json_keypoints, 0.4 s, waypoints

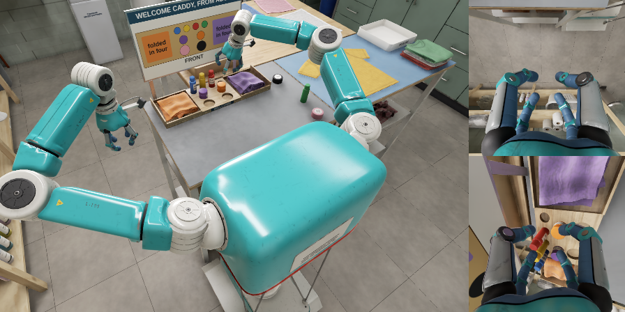R 647 -182 127, 34 8 -94, -67 72 -18, 51, tips 0 -32 123, 33 0 123, 0 32 124, -32 0 123. L 421 317 158, -1 -1 -100, -72 -70 1, 40, tips 0 27 123, 27 0 123, 0 -27 123, -27 0 123. Base. Camera -200 326 747, 53 -35 -78, -53 -85 2
{"right": {"points": [605.4, -191.9, 239.5, 670.7, -207.5, 133.8, 622.7, -156.4, 120.7], "thumb": [0.0, -32.4, 123.3], "index": [32.6, 0.0, 122.6], "middle": [0.0, 32.3, 123.7], "ring": [-32.4, 0.0, 123.0]}, "left": {"points": [421.7, 318.1, 277.9, 399.1, 295.9, 158.4, 442.1, 337.9, 157.5], "thumb": [0.0, 26.7, 122.9], "index": [26.9, 0.0, 122.9], "middle": [0.0, -26.9, 123.3], "ring": [-27.1, 0.0, 123.2]}, "base": [0.0, 0.0, 0.000]}

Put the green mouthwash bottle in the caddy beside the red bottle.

{"right": {"points": [492.4, -322.7, 239.8, 557.7, -329.7, 133.2, 508.7, -278.5, 123.8], "index": [32.1, 0.0, 122.6], "middle": [0.0, 32.4, 123.6], "ring": [-32.2, 0.0, 123.0]}, "left": {"points": [421.7, 317.7, 277.9, 399.0, 295.6, 158.3, 442.1, 337.6, 157.5], "thumb": [0.0, 27.2, 123.1], "index": [27.5, 0.0, 123.5], "middle": [0.0, -26.5, 123.2], "ring": [-27.3, 0.0, 123.5]}}
